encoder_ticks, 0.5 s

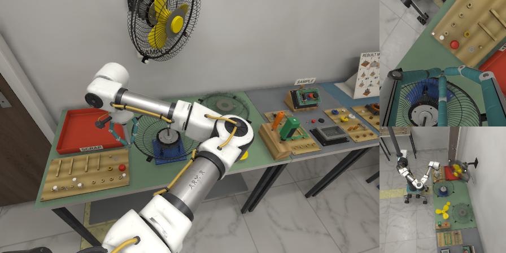R joints 89 47 -80 120 92 -98 54, 516 -154 982, 0 0 -100, 94 33 0, 6, tips 0 -10 199, 8 5 199, -8 4 200. Torso joints 347. Base. Camera 9 -314 1601, 69 -10 -72, -9 -99 6
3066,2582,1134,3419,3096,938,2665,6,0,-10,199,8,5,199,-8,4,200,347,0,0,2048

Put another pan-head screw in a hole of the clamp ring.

3033,2705,1123,3334,3052,968,2463,0,0,-8,198,5,3,198,-4,3,198,348,0,0,2048
